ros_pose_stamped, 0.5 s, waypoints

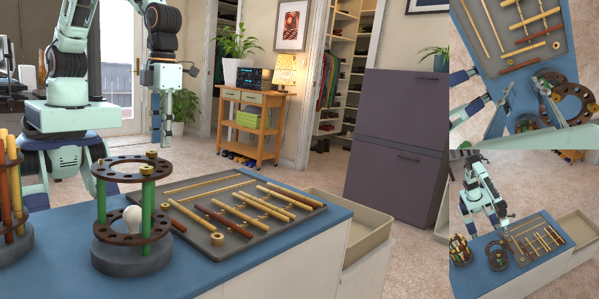R 536 65 943, 0 0 -100, 100 -6 0, 39. Base. Camera 1232 -363 1131, -71 66 -25, 67 74 7
pose: {position: {x: 0.5362, y: 0.0648, z: 0.9431}, orientation: {x: -0.728, y: -0.685, z: -0.002, w: 0.000}}
gripper: {position: 0.0395}
base: {forward: 0.0000, left: 0.0000, turn_left: 0.000}

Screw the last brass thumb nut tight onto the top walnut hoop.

pose: {position: {x: 0.4852, y: 0.1156, z: 0.7801}, orientation: {x: -0.605, y: -0.796, z: -0.001, w: -0.002}}
base: {forward: 0.0002, left: 0.0000, turn_left: 0.000}
